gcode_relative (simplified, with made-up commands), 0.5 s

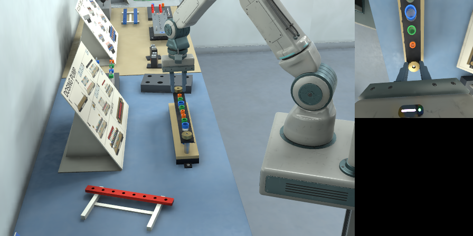R 523 -195 98, -1 1 -100, 92 40 0, 29. Base. Camera 64 1327 844, 26 -84 -48, -96 -29 -1

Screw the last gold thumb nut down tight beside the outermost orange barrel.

G91 G1 X0.0 Y0.2 Z0.9 A-0.2 B-0.6 C-61.6 S19.6
